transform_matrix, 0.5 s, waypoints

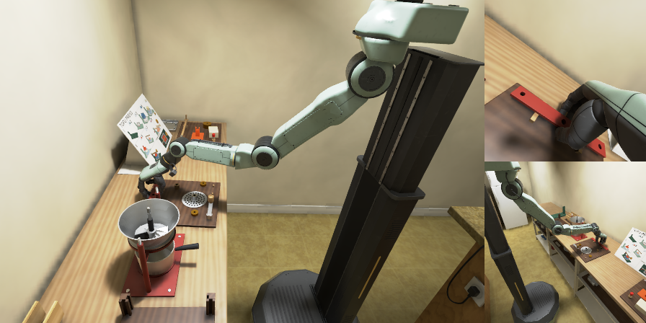R 761 -216 35, 0 0 -100, 99 -13 0, 22, tips 20 35 148, 31 76 150, 8 76 149, -13 48 76. Base. Camera 560 740 809, -15 -83 -53, -99 14 7
matrix: 0.132 0.991 -0.001 0.761 0.991 -0.132 -0.001 -0.216 -0.002 -0.001 -1.000 0.035; gripper: 0.022; thumb: 0.020 0.035 0.148; index: 0.031 0.076 0.150; middle: 0.008 0.076 0.149; ring: -0.013 0.048 0.076
base: 0.000 0.000 0.000

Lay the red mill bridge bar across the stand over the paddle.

matrix: 0.124 0.992 -0.004 0.759 0.992 -0.124 0.004 -0.195 0.003 -0.004 -1.000 0.113; gripper: 0.007; thumb: 0.023 0.063 0.138; index: 0.029 0.060 0.145; middle: 0.007 0.063 0.144; ring: -0.013 0.050 0.070
